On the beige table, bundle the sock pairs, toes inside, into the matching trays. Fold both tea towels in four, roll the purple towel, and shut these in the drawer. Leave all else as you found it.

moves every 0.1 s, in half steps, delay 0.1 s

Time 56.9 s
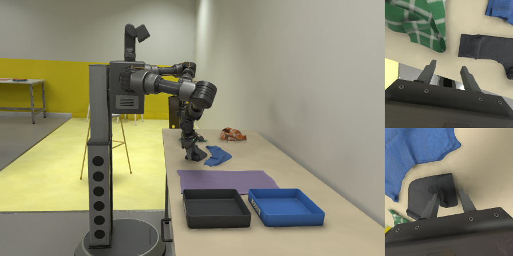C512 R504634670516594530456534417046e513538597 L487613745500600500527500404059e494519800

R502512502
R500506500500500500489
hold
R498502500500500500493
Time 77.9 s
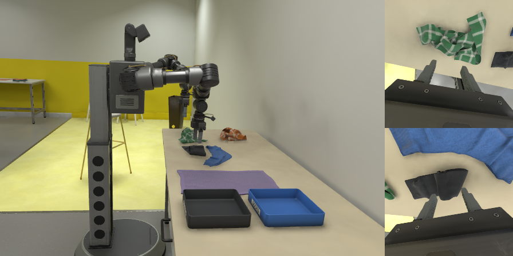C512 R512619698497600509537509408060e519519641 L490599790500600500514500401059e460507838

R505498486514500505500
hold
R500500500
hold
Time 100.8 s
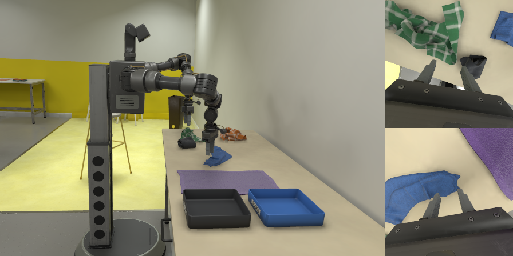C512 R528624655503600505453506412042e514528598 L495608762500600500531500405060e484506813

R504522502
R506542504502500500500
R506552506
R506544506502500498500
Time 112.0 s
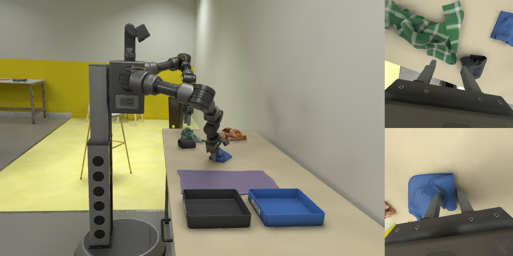C512 R539636670519591536457541420039e511541593 L495608762500600500531500405060e484506813

hold
R500500500500500500495
hold
R500502500500500500494
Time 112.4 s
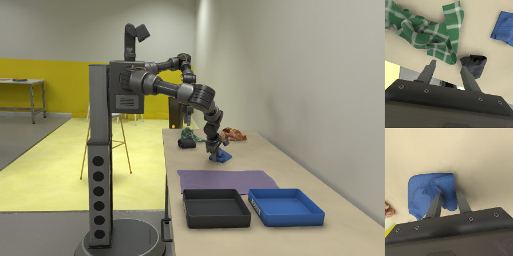C512 R539636670519591536457541420034e511541593 L495608762500600500531500405060e484506813

hold
R500502498
hold
R498502498498500500495
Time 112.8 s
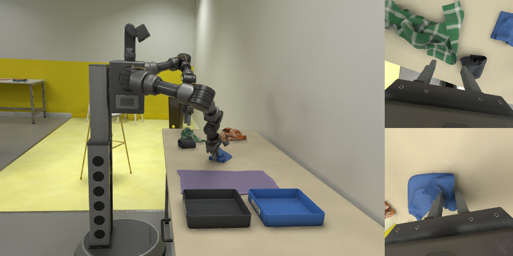C512 R539636670519591536457541420028e511541593 L495608762500600500531500405060e484506813

hold
hold
hold
R500502500500500500495
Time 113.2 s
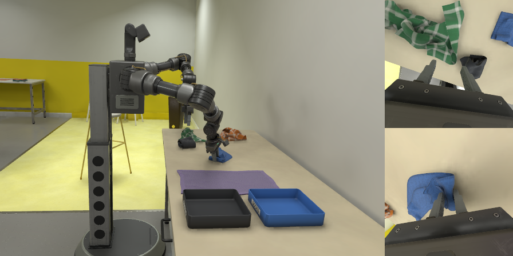C512 R538637669519591536457541419023e511541593 L495608762500600500531500405060e484506813

hold
hold
hold
R500502500500500500494
hold
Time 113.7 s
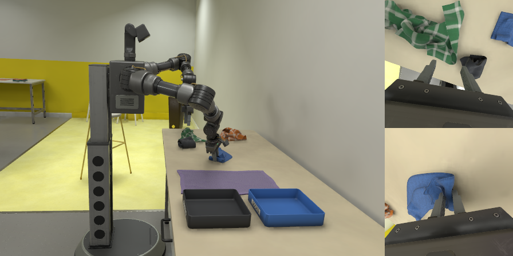C512 R538637669519591536457541419018e511541593 L495608762500600500531500405060e484506813

R500504500500500500494
R500502498500500500494
hold
hold
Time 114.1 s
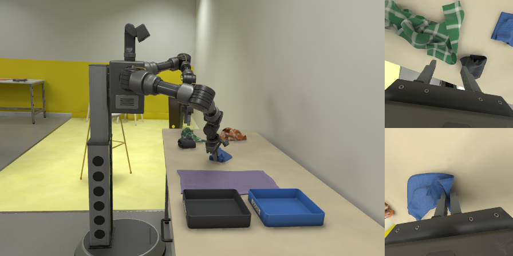C512 R538637670520591536457541419008e511541593 L495608762500600500531500405060e484506813

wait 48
R498496500494500506500
R498490500487500509500
R502484504481500511500
R504482506481500509500
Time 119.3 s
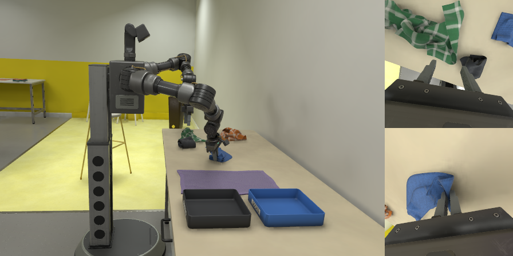C512 R538636669517593533456537418008e512540595 L495608762500600500531500405060e484506813

R505482508481500509500
R505482508481500509500e522466558
R507482513479500510500
R509480517477500512500
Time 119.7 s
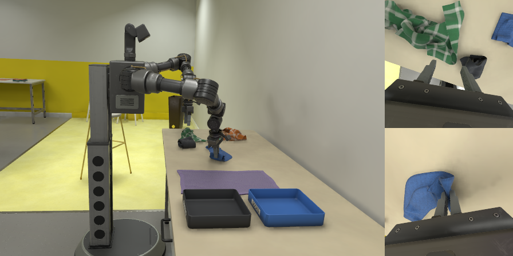C512 R539633671511597521455524414008e516534605 L495608762500600500531500405060e484506813

R512480525475500514500
R514480529475500514500
R514484529475500512500
R514490527477500512500
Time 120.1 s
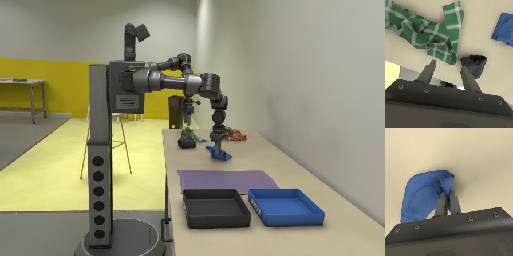C512 R541629675503600505453506412008e520529622 L495608762500600500531500405060e484506813

R512496525481500511500
R512500525483500509500
R510506523485500507500
R510510523485500507500
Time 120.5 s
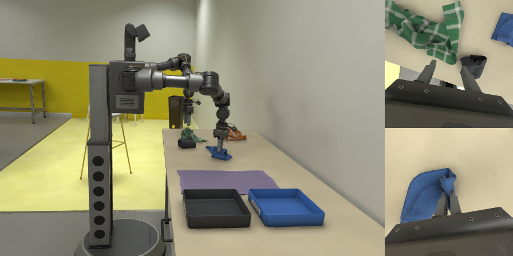C512 R544628680496600492453491412008e520528640 L495608762500600500531500405060e484506813

R510514523487500507500
R510516523485500507500
R510522521485500507500
R509522519488500505505
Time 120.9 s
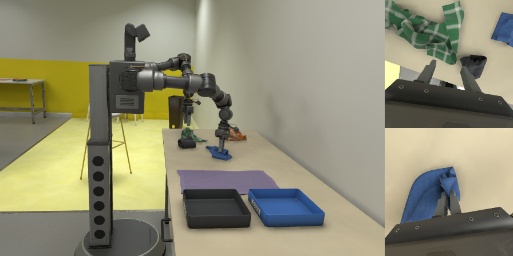C512 R546630685491598483454481413008e517532656 L495608762500600500531500405060e484506813

R505514514492500503500
R504504506496500502518
R502498502
R502496498502500498503
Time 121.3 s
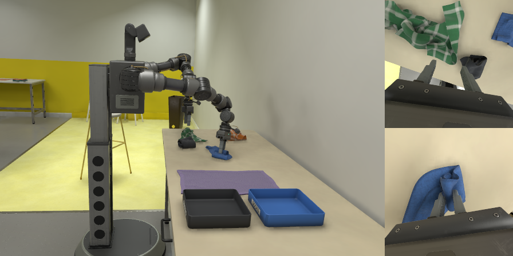C512 R547633688488597477455474415026e512538669 L495608762500600500531500405060e484506813

R500488498506500496500
R502476500513500493500
R502470502517500491500
R502470502519500489505
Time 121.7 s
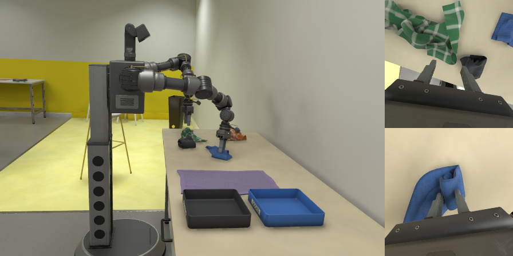C512 R547631688490598481454478414029e515535663 L495608762500600500531499405060e484506813

R500474502519500489500
R498478502519500489505
R498482500517500491500
R498484496513500493504
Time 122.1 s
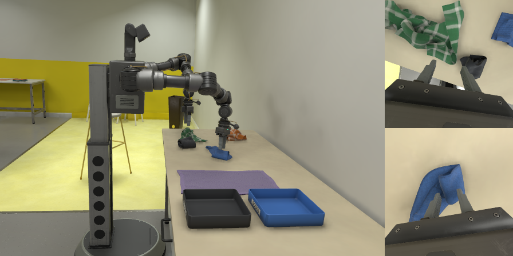C512 R547626688497600493453492412039e519529648 L495608762500600500531500405060e484506813

R497486492510500495500
R495486492510500497504
R493488487510500497500
R493488485510500495505
